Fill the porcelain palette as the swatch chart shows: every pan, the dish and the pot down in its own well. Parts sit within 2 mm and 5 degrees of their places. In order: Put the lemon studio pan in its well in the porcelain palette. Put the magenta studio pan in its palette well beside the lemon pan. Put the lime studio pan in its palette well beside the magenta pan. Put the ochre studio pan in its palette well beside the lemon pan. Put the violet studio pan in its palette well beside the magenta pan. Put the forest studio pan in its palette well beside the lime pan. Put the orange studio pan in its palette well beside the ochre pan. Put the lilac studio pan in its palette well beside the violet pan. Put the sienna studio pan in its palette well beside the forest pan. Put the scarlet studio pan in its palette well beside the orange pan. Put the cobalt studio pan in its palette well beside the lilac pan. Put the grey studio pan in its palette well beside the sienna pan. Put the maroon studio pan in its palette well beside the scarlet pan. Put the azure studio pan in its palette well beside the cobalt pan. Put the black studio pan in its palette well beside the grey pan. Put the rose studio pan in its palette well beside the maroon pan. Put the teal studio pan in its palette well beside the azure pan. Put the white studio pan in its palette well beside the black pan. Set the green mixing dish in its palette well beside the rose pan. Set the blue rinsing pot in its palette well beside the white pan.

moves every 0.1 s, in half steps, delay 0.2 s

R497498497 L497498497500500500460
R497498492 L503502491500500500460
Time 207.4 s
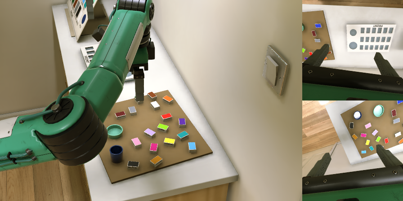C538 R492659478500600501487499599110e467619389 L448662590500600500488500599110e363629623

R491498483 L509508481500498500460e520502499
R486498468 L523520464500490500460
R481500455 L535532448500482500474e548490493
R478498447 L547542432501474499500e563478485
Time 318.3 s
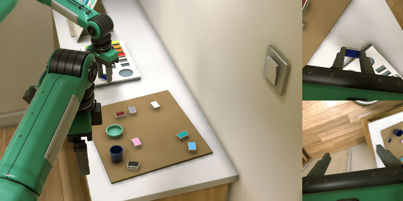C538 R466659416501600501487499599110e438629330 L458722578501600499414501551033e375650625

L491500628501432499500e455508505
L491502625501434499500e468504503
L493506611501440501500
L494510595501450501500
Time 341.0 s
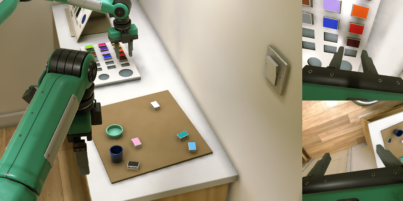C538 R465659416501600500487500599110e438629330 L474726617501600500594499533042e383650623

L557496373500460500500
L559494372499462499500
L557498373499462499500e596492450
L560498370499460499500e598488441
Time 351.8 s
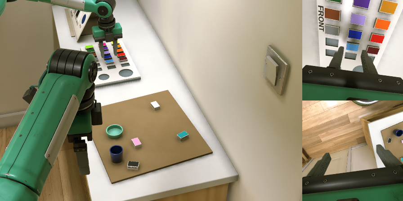C538 R466659416501600501487500599110e438629330 L458724618500600500596500529042e366652626

L526478372500512500503
L525492367500512500500
L526496366500512500500e580474481
L526498366499512499500e590474474
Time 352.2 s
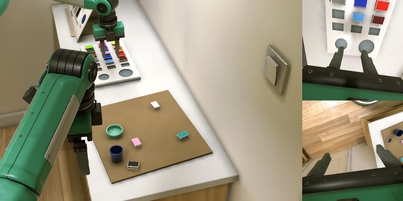C538 R466659416501600501487500599110e438629330 L462714597500600501597500523045e373648625

L526496366499512499500e591476470
L526498366497512500500e599480461
L526498366499512501500e603480454
L526498366500512500500e607484444
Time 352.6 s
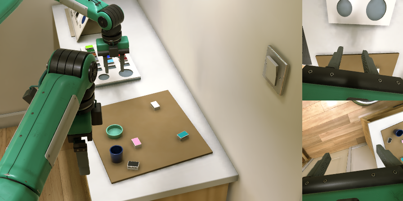C538 R466659416501600501487500599110e438629330 L468714569501600501599499515045e391643620

L526498366499512499500e602484437
L526498366499514499500e601486430
L526496366499514499500e599492423
L526498366499512499500e596494414
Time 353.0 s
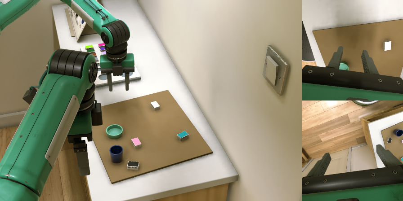C538 R466659416501600501487500599110e438629330 L474714541500600500600500506045e412639609

L526498366499512499500e593494403
L525498367500512500500e587498398
L526498369500512500500e578502395
L525504370499512499500e571508391
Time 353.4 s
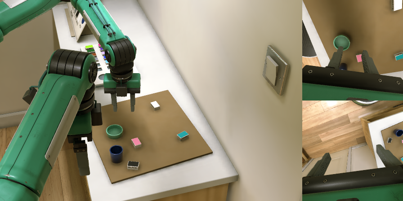C538 R466659415501600501487500599110e438629330 L480714509500600500600500496045e437637586

L522512376499512499500e561512393
L520526396
L514540423499504499500
L507554460
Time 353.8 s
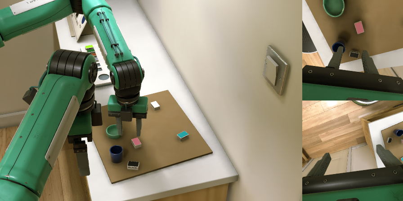C538 R466659415501600501487499599110e438629330 L484715485500600501599500488045e447638568

L502556489
L500546503
L497532503e503516497
L497514503
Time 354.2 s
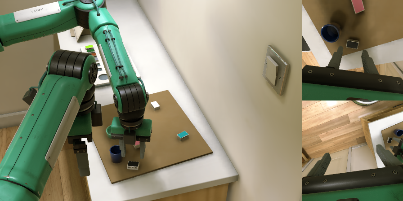C538 R466659415501600501487499599110e438629330 L487725475500600500599500486045e453644558

hold
hold
hold
L499498501
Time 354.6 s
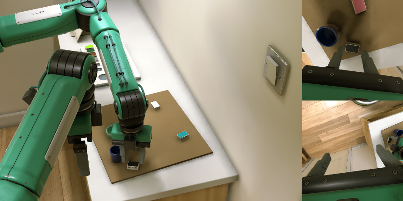C538 R466659415501600501487499599110e438629330 L487730475500600500599500486045e453646558

hold
L499500504
hold
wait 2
L497506500
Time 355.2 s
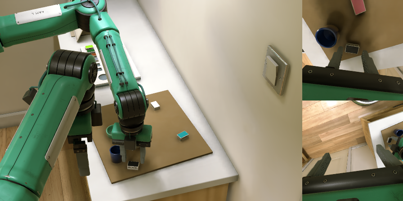C538 R466659415501600501487499599110e438629330 L487730475500600500599500486045e453646558

L496514499
L494518500500502500500
L496518502
L499514501500500500500
L499508501
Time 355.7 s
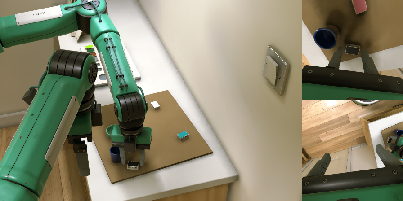C538 R466659415501600501487499599110e438629330 L486733475500600500599500486045e453648558

L499502501
hold
L499500501500500500480
hold
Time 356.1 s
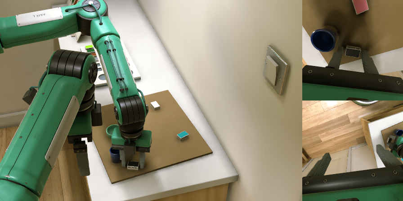C538 R466659415501600501487499599110e438629330 L486735475500600500599500486045e453649557

hold
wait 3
L499484501
L497466503
L497442503e496470504
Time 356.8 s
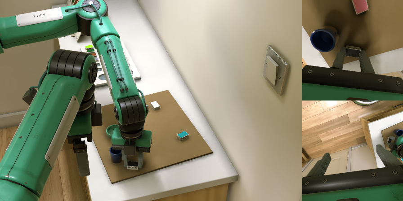C538 R466659415501600501487499599110e438629330 L486735475500600500599500486033e453650557

L495426509e491456513
L485426543500498500500e478456545
L473440582500494500500e462466579
L466460613500490500500e446476605
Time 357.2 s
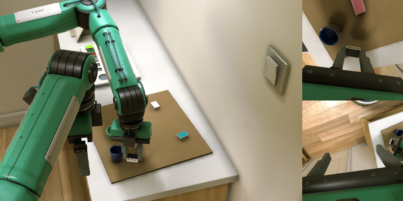C538 R466659415501600501487499599110e438629330 L486725476500600500599500486033e452643559

L460478626500488500500e436488610
L458492628499488501500e428496610
L458498628501488501500e425498599
L458500628501488501500e417504595
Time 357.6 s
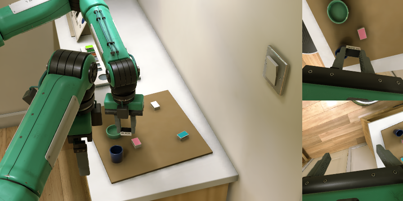C538 R466659415501600501487499599110e438629330 L480716496501600500600499492033e441637579

L460500629501488501500e410506591
L460500629500488500500
L458500628500486500500
L458500628501486501500
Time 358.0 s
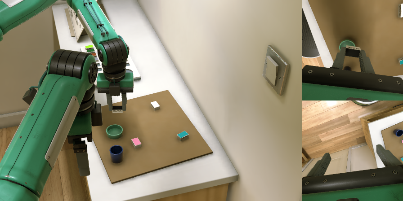C538 R466659415501600501487499599110e438629330 L471715526500600500600500502033e418638605

L458498628501488501500e391516562
L460498626501488501500e392516552
L458498628501488501500e391522544
L458500628501488501500e388528538
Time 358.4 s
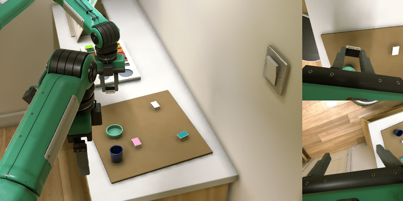C538 R466659416501600501487499599110e438629330 L464716549500600499600500510033e400642616

L460500626501488499500e396530527
L460500626500488500500e400526519
L460498626501488501500
L461502622501488501500
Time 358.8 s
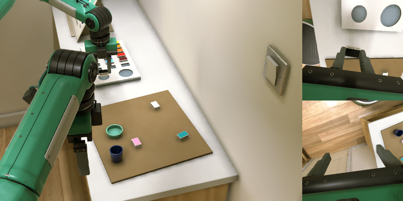C538 R466659416501600501487499599110e438629330 L456716576500600499598500519033e376647624

L461508619503488500500
L466518605501490499500
L472530586
L484544550
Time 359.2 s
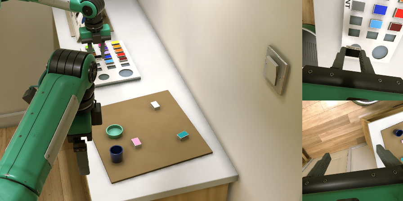C538 R466659416501600501487499599110e438629330 L448717602500600499596500527033e357653626

L494550519501500501500
L500542500
L500526497
L497512497
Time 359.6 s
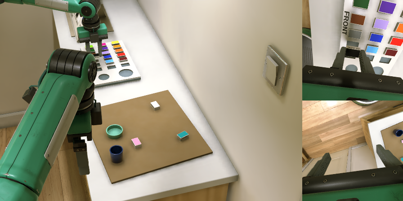C538 R466659416501600501487500599110e438629330 L444727614500600499596500529033e353656626

L499502499
hold
hold
hold
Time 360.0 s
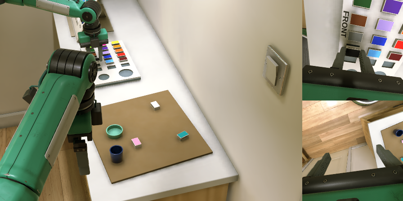C538 R465659416501600501487500599110e438629330 L444730614500600500596500529033e353656626

hold
L498496496
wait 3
L499504499
L499510499501500499500
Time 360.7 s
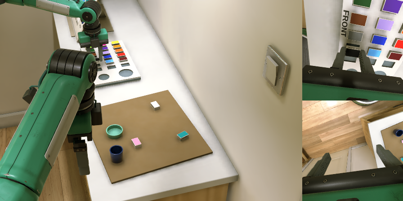C538 R466659416501600501487500599110e438629330 L444729614500600500596500529033e353656626

L499510499
L497508497
L497508497
L499508499
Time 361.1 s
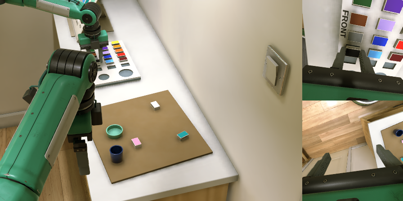C538 R466659416501600501487500599110e438629330 L444731614501600500596499529033e353656626

L499506499
L499506499
hold
L499500499
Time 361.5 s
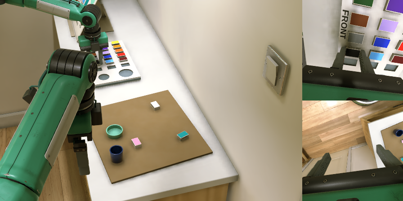C538 R466659416501600501487500599110e438629330 L444734614501600500596499529033e354656626

hold
hold
L499500499500500500510
L499500499500500500509
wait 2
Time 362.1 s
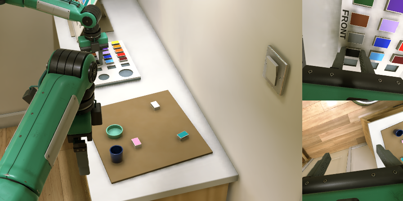C538 R466659416501600501487500599110e438629330 L444734614500600500596500529043e354656626

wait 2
L499482499
L500466494
L509456473500506500500
L521456445500514500500
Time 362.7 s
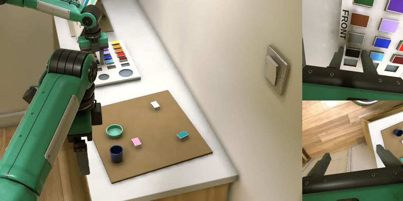C538 R466659416501600501487500599110e438629330 L444733614500600500596500529042e354656626

L533466414500528500500e552478499
L541478391500540500503e578468496
L548488378500546500500e596470493
L549492374500548500500e604474487
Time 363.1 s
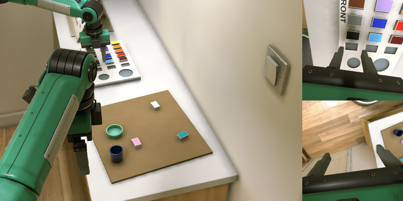C538 R466659416501600500487500599110e438629330 L448725604501600500598499519042e358654626

L547498369500550500500e611472480
L547498372500548500500e616474471
L549498371500548500500e619474463
L547496372499548499500e621480452
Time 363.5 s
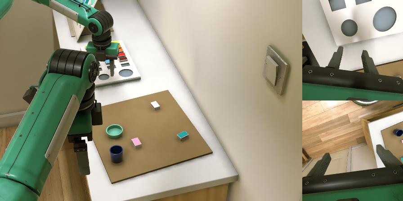C538 R466659416501600500487500599110e438629330 L458724578500600500599500485045e379648624

L549496371499550499500e621484443
L549498374499548499500e618488435
L549500374500548500500e615490426
L549498374500548500500e609494418
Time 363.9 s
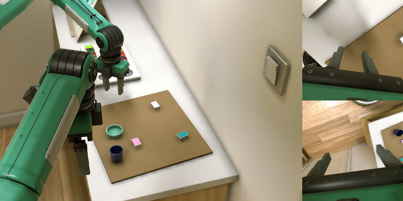C538 R466659416501600501487500599110e438628330 L470724548500600500585500447045e410642611

L548498375499548499500e601496411
L545498378499546499500
L541502388499544499500
L536506402499536499500
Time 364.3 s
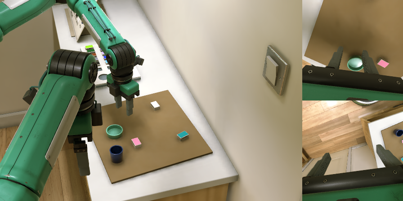C538 R466659415501600501487500599110e438629330 L479724525500600501565500424045e427641597

L530512424499524499500
L520518443500512500500e539510443
L510522468
L504520487
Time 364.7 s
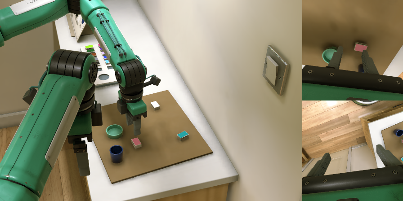C538 R466659415501600501487499599110e438629330 L487726502500600500542500409045e443644578

L500512500499500499500
L499504501
hold
hold
